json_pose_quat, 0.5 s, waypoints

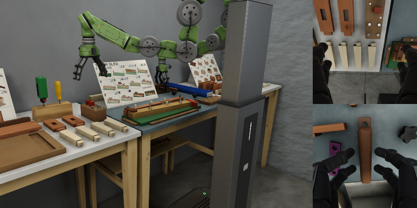R 652 -201 79, -1 0 -100, -100 9 1, 34, tips 19 -25 146, 18 25 146, -18 25 147, -18 -25 147. L 411 528 243, 0 0 -100, 0 -100 0, 126, tips 18 74 147, 18 -74 147, -18 -74 147, -18 74 147. Base. Camera -662 1105 436, 70 -66 -27, -69 -73 1
{"right": {"position": [0.652, -0.201, 0.079], "rotation": [0.002, 0.673, -0.740, -0.002], "gripper": 0.034, "thumb": [0.019, -0.025, 0.146], "index": [0.018, 0.025, 0.146], "middle": [-0.018, 0.025, 0.147], "ring": [-0.018, -0.025, 0.147]}, "left": {"position": [0.411, 0.528, 0.243], "rotation": [0.002, 1.000, 0.000, -0.001], "gripper": 0.126, "thumb": [0.018, 0.074, 0.147], "index": [0.018, -0.074, 0.147], "middle": [-0.018, -0.074, 0.147], "ring": [-0.018, 0.074, 0.147]}, "base": [0.000, 0.000, 0.000]}

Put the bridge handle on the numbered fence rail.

{"right": {"position": [0.653, -0.201, 0.071], "rotation": [0.000, 0.673, -0.740, -0.001], "thumb": [0.019, -0.024, 0.146], "index": [0.018, 0.024, 0.146], "middle": [-0.018, 0.024, 0.147], "ring": [-0.018, -0.024, 0.147]}, "left": {"rotation": [0.000, 1.000, 0.000, 0.000]}}
